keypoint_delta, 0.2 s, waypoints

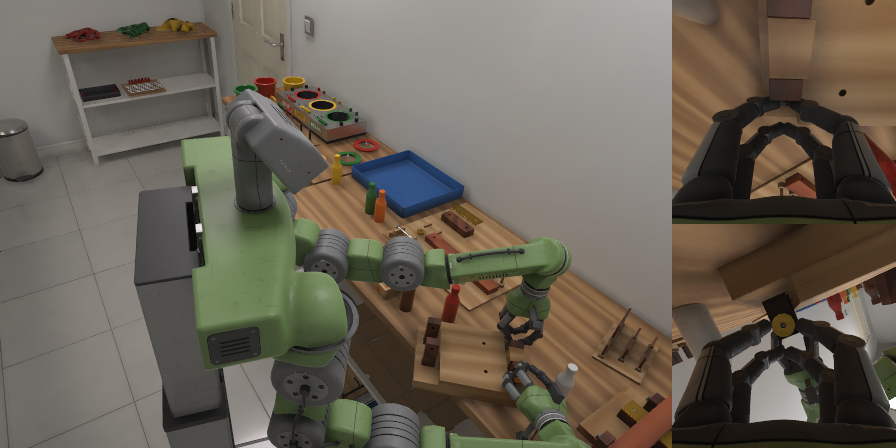R 456 881 654, 7 32 95, -91 -36 19, 25, tips 18 -21 146, 18 21 146, -18 8 145, -18 -8 145. L 473 892 776, -1 100 0, -98 -1 19, 6, tips 18 12 145, 18 -10 144, -18 -4 146, -18 5 145. Base. Camera 961, 2 59 80, 100 -4 0

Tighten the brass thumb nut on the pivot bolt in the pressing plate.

R478495505528489493531522493t500504500i500501500m500508501r500492501 L500499500505501499493501501t500461472i500551449m500552442r500448444 B500500500
